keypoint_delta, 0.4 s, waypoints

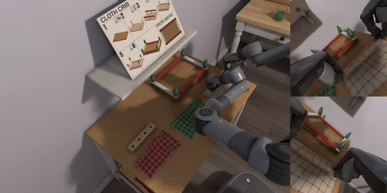R 426 985 987, 1 100 -1, -76 1 65, 0, tips 16 36 124, 24 50 125, 6 49 124, -14 43 57. L 309 985 839, -1 100 -1, 69 0 -72, 0, tips 16 -35 124, 24 -51 125, 6 -49 125, -14 -43 56. Base. Camera 1058, -7 77 63, 100 9 0

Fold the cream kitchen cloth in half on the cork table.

R515517488t502515495i499491497m500495498r500500500 L517518485499499501499499501t502484495i499508497m500508496r500500500 B500500500
